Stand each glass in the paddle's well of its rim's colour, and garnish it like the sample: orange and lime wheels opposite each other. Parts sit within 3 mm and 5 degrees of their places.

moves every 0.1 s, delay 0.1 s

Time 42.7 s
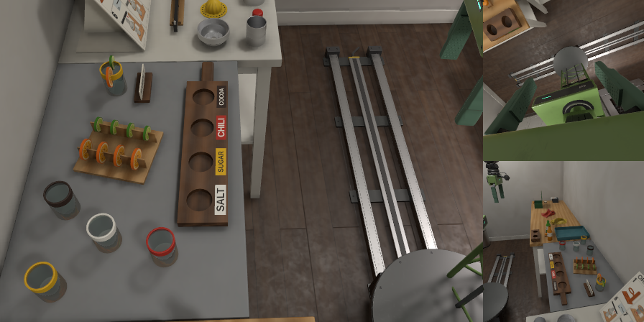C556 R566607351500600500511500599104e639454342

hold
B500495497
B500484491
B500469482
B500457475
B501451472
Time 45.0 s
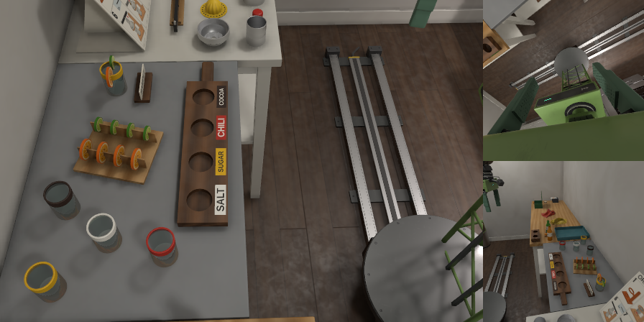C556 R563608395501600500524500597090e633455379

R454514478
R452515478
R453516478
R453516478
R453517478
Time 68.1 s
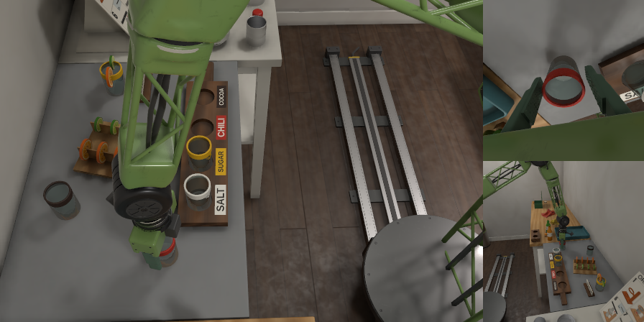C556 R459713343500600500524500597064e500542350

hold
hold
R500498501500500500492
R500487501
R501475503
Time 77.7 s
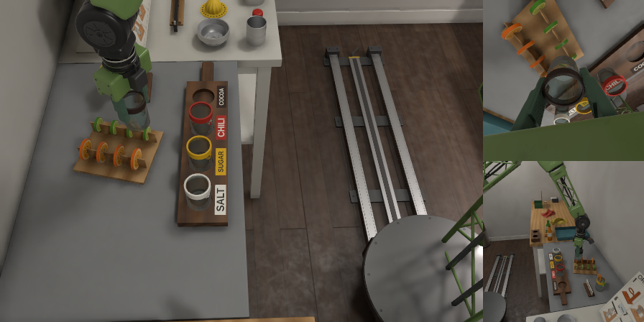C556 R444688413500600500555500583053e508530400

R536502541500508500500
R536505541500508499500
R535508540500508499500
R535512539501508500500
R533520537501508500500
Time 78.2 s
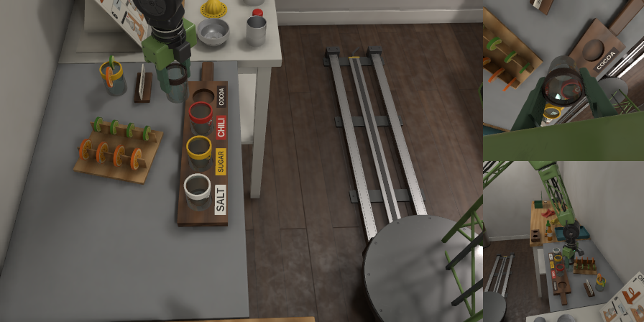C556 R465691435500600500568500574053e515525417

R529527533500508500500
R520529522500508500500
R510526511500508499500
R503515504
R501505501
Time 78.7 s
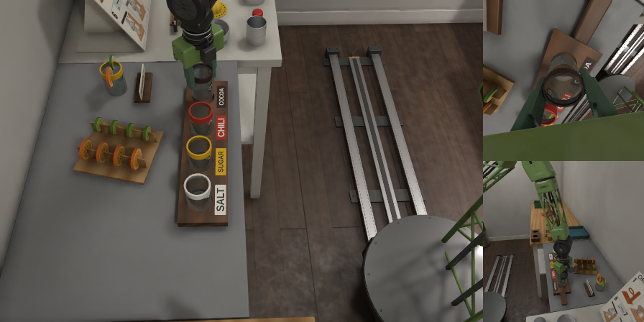C556 R477705448500600500578500563053e515533431

hold
hold
R499504500
R500508500500500501500
R499511500
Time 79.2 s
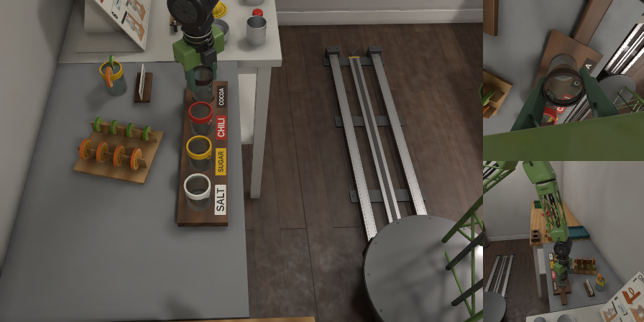C556 R477707448500600500578500563053e514534432

R500510500
R500507500
R500505500
hold
hold
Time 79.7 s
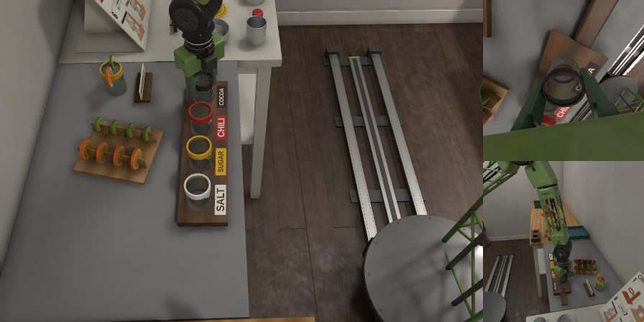C556 R477711448500600500578500563053e512538433

R500501500500500500523
hold
hold
hold
R500497500
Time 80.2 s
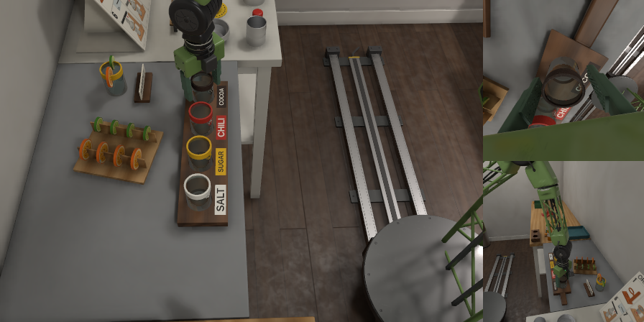C556 R477711448500600500578500563076e512538433

R500487500
R500477499500501500500
R498470497500504500500
R494469493500509500500
R486474484500514500500
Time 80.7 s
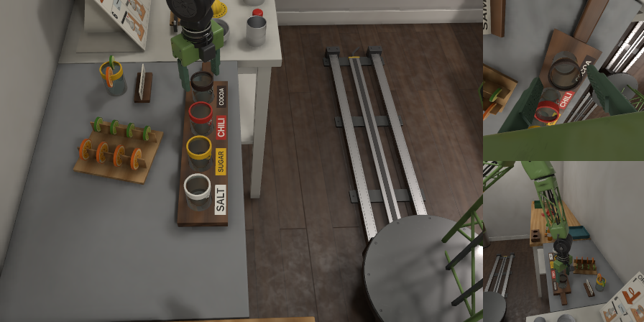C556 R476700447499600500581500559076e516531431

R477482475500517500460
R472490470500517500460
R471495469500518500460
R471499469500518500500
R471504468499518500460
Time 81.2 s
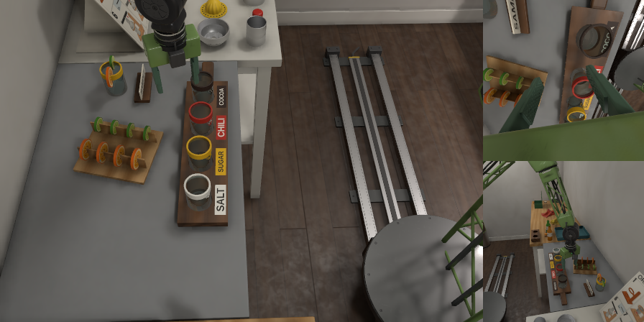C556 R462693433500600501595500530069e514527418

R472508469499518500460
R473513471500517500471
R476521474500517501500
R481527479500518501500
R488525487500518500500
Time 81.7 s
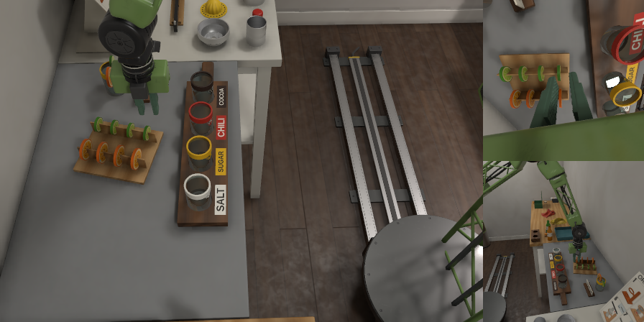C556 R447701417500600500600500496020e505536406

R494519494500517500500
R498510498500510501500
hold
hold
R501499500500500500500
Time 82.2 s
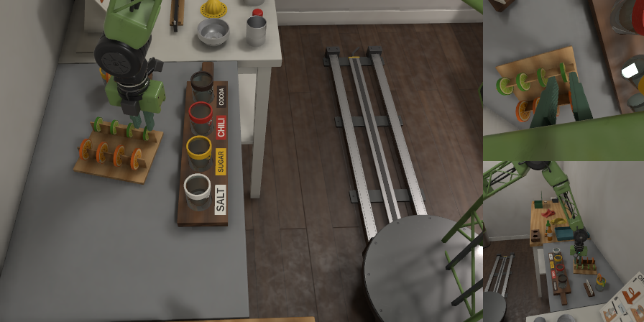C556 R444708415500600500597500477020e500543404

hold
R500501500
R500506500
R501512500499500500500
R500512500
R500510501
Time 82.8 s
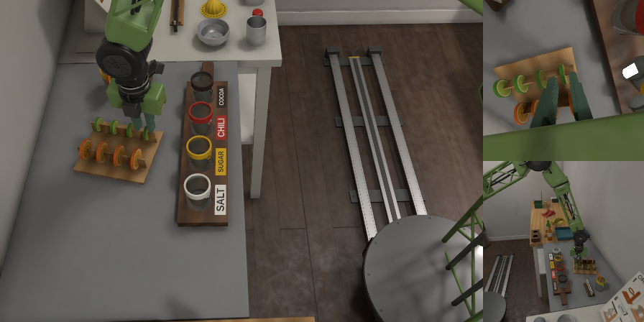C556 R445710415500600500597500476020e499545404

R500506500
R500503500
R500501500
R500501500500500500480
hold
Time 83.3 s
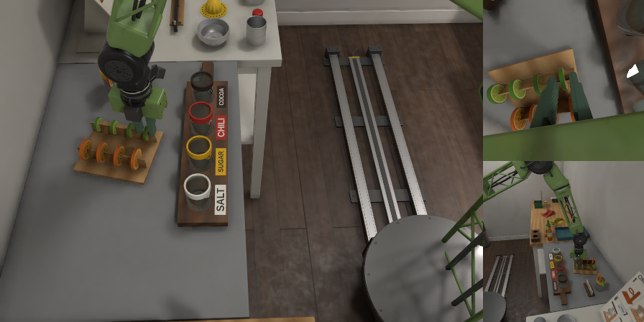C556 R445713415500600500597500476020e498548405

R500500500
hold
hold
hold
R500494500
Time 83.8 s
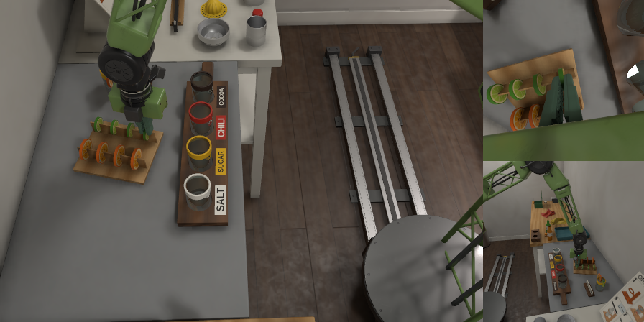C556 R445713415500600500597500476005e498548405

R500482500
R506471494500498500500
R515466484500496500500
R524468474500495500500
R531476467500494499500
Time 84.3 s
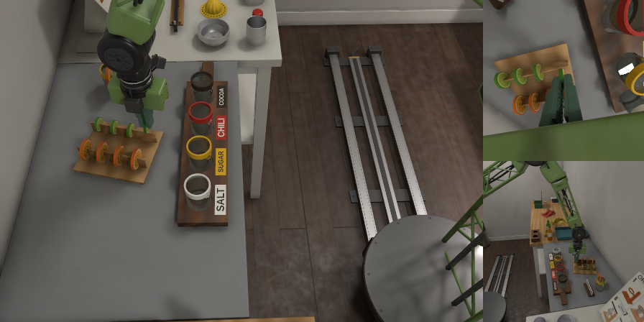C556 R448702412499600500598501479005e503538402

R534484464500494499500
R535489462500494500500
R536493461500494500500
R536498461500495499500
R531504466500495499500
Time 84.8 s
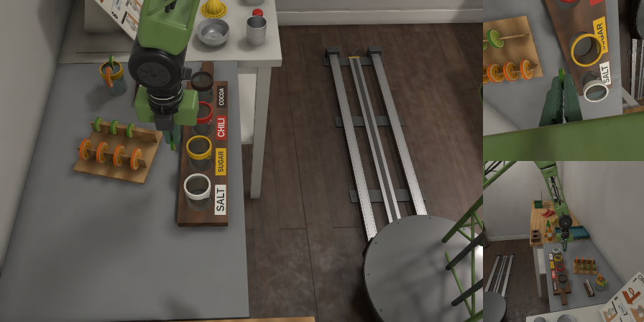C556 R466693391499600500600501491005e511523387

R523509476500494500500
R514509486499495500500
R505505494
R501501499
hold
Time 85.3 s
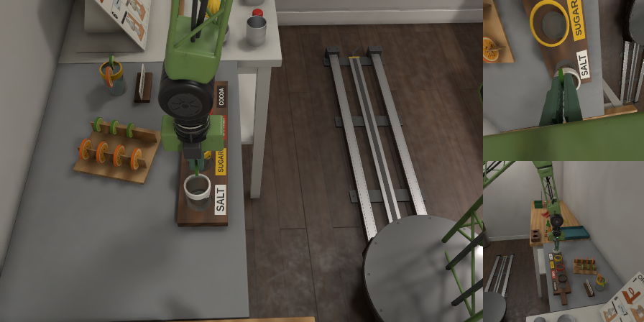C556 R476696379499600500600501499005e511523379

hold
R500505500
R499509500501500499500
R499512500
R500512500
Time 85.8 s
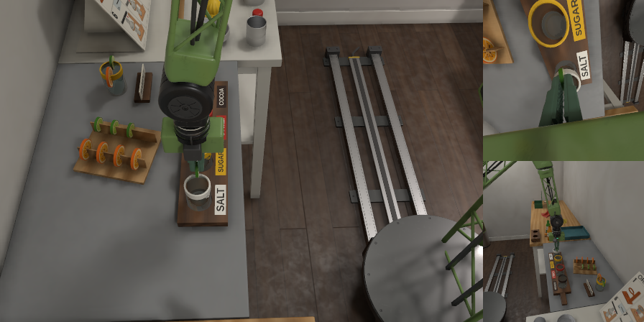C556 R476698379500600500600500499005e509524378

R500510500
R500508500
R500506500
R500504500
hold
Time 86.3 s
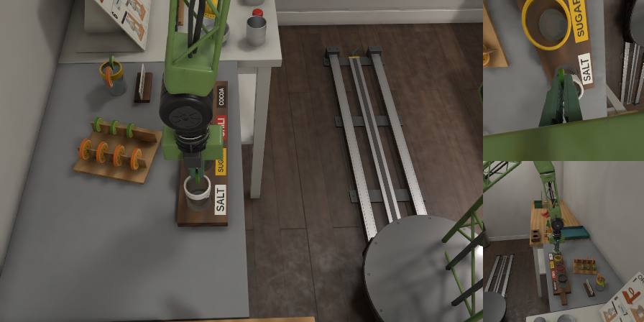C556 R476703379500600500600500499005e506529378

hold
R500500500500500500514
hold
hold
hold
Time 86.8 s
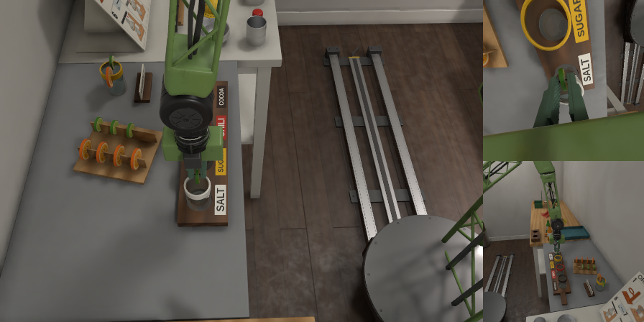C556 R476704379500600500600500499019e506529378

R500500500
R500492500
R498484501500501500500
R488482506500503500500
R475485512500505500500
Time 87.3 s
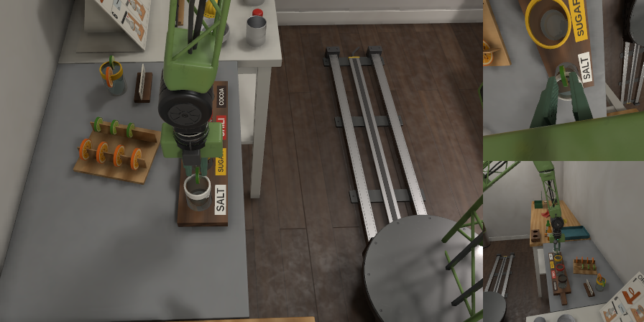C556 R476700379500600500600500498020e508526378

R464490516500506500500
R459495518500506500500
R457502519500506500500
R457507520500506500500
R459512519500505501500
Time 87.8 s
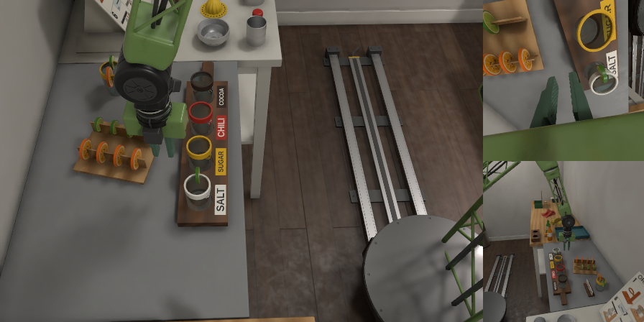C556 R457696388501600500599499488020e507529385

R463517517500505501500
R474520511500506501500
R486519505500506501500
R495512502
hold
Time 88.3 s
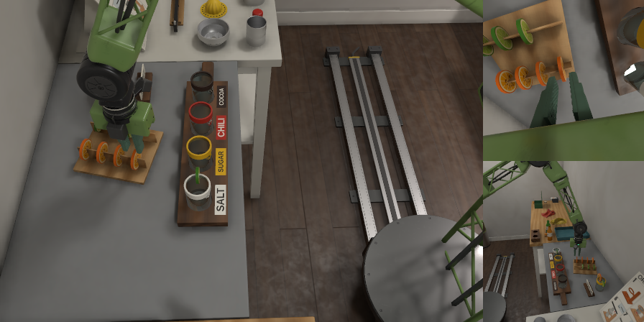C556 R441705396500600500597500477020e499542391

hold
hold
R500507500
R501515500
R500516500
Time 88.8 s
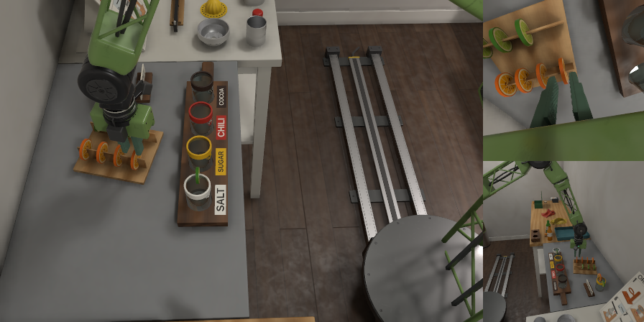C556 R440707397500600500597500477020e498544391

R500512500
R500507500
R500504500
hold
R500500500500500500480
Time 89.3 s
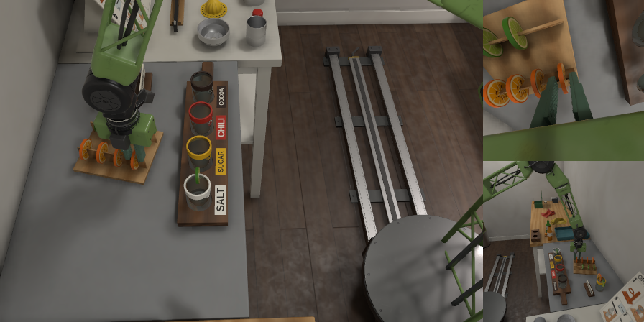C556 R440713397500600500597500477020e496548391

hold
hold
hold
hold
hold
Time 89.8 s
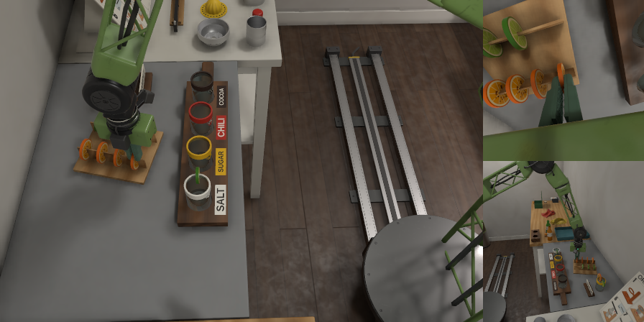C556 R440713397500600500597500477006e496548391

R500498500
R500490500
R501480499
R506470495500498500500
R512465490500497500500
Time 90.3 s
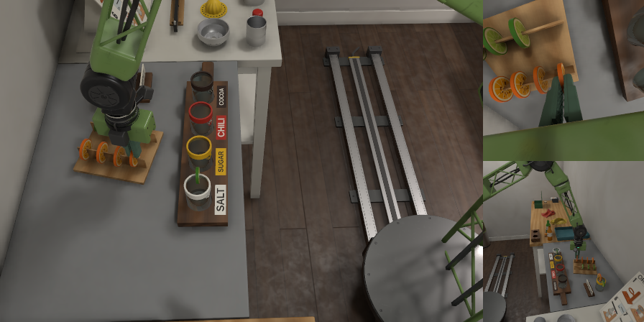C556 R440708397500600500597500477005e497544391

R522468483500496499500
R529475477500495499500
R533482474500495500500
R535485472500495500500
R536489471500495499500
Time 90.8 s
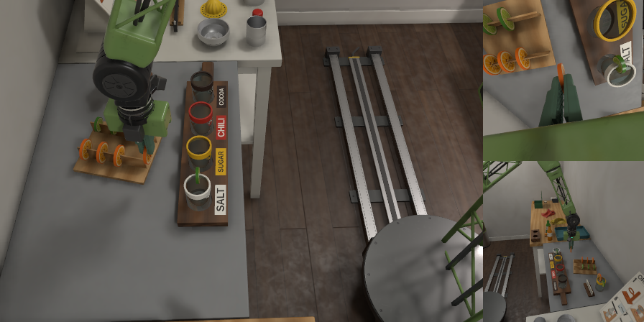C556 R453693386499600500599501485005e507528383

R536494471500495499500
R536499471500495499500
R534504473500495500500
R525510480500495500500
R515513488500495499500
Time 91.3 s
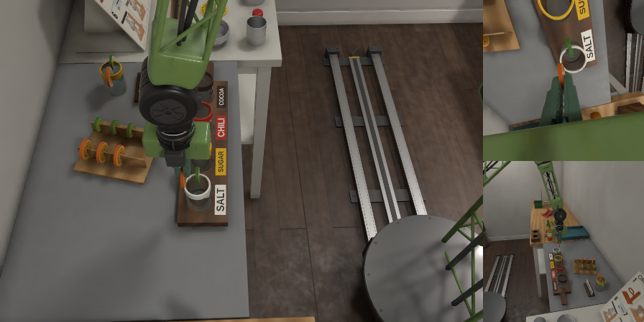C556 R472691370500600501600500494005e513519371

R506509495
R502503499
hold
hold
R499505500
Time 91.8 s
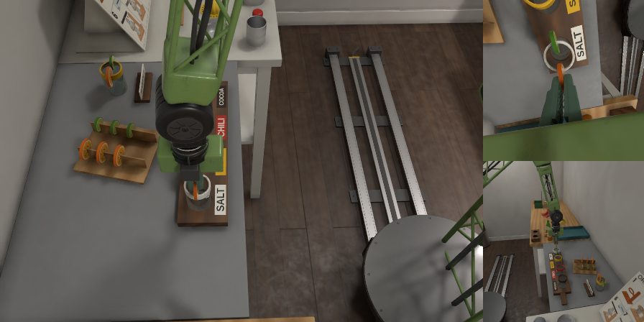C556 R476694366500600500600500499005e512521368

R499511500
R499515500
R500515500
R500513500500500501500
R499510500
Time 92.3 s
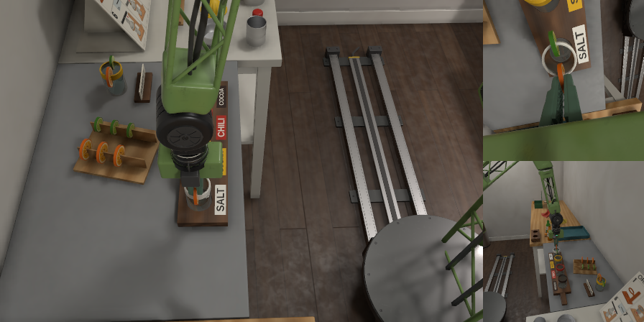C556 R476700366501600500600499499005e509526368

R500507500
R500504500
hold
hold
R500501500500500500514
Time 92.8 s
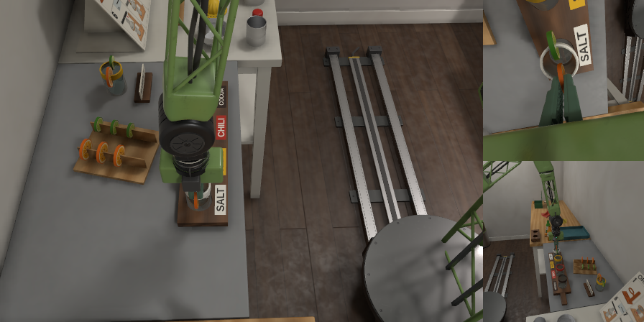C556 R476703366500600501600500499005e507529368

hold
hold
hold
R500499500
R500491500
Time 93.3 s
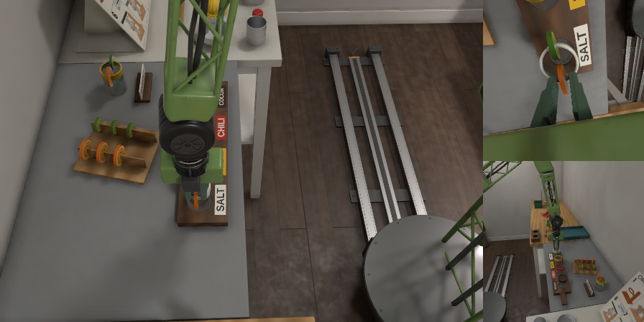C556 R476704366500600501600500499020e507529368

R500482501
R494478508500501500500
R485481518500503500500
R475488529500504500500
R469494535500504500500
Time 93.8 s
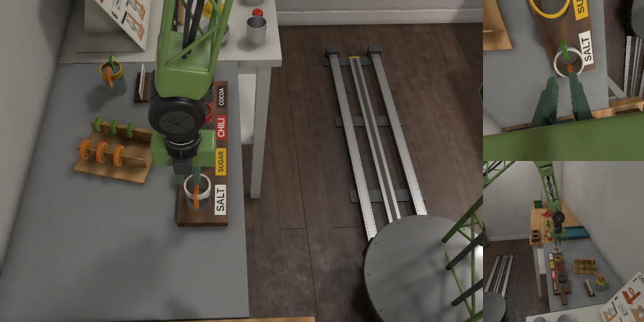C556 R471694372500600501600500496020e511523371

R467499538500504500500
R467501539500504500500
R467504539500504500500
R467506539500504500500
R467508538500504500500
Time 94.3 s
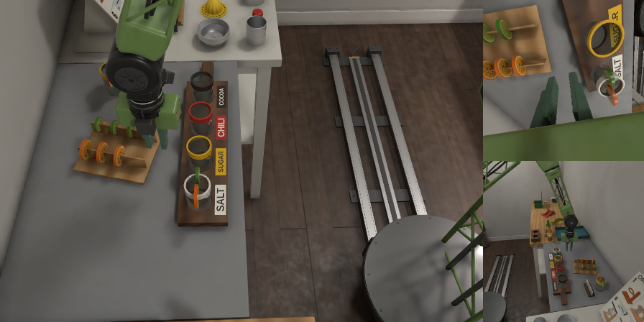C556 R454695394500600500599500488020e507528387

R467510537500504500500
R469515537500505501500
R470520535500505501500
R478521526500504500500
R486521516501504500500
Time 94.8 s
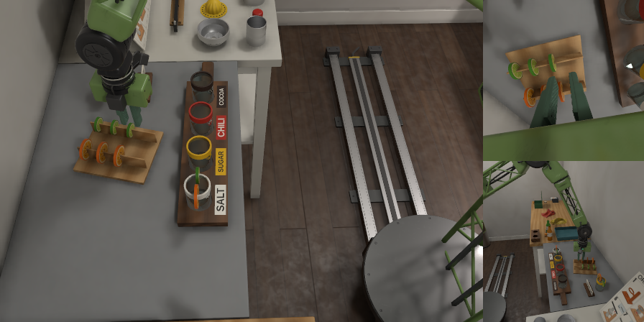C556 R437703414501600499598499479020e501542402

R494514507
hold
R500500500500500501500
hold
hold
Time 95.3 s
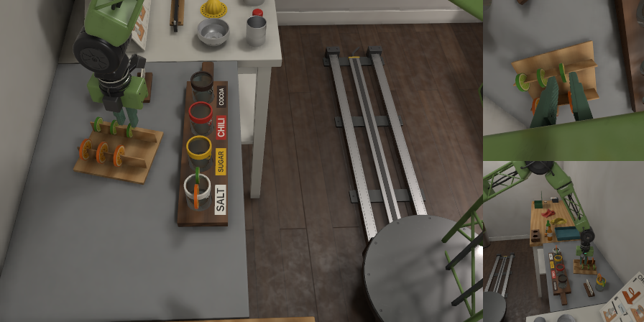C556 R435708417500600500597500477020e498548405

R500505499
R500510499
R499512500
R500510500
R500507500
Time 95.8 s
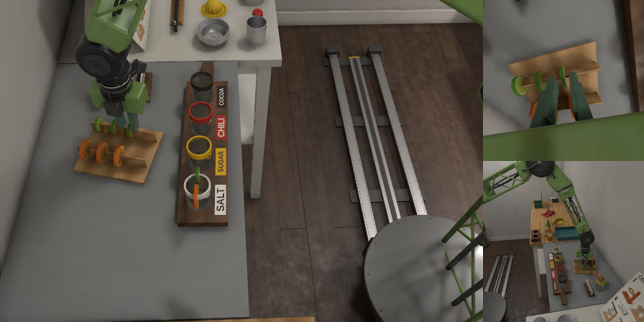C556 R435712417500600500597500477020e496551405

R500504500
hold
R500500500500500501480
hold
hold
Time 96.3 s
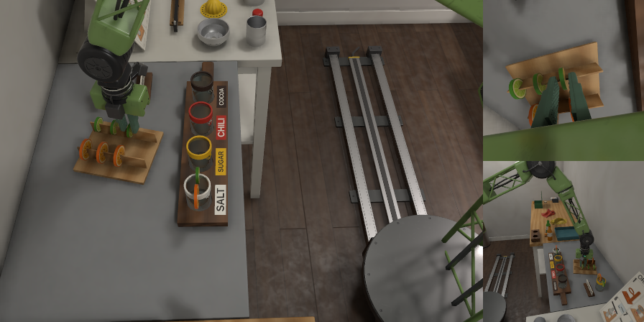C556 R435713417499600500597501477013e496552405

hold
hold
hold
hold
R500491500
R501480500
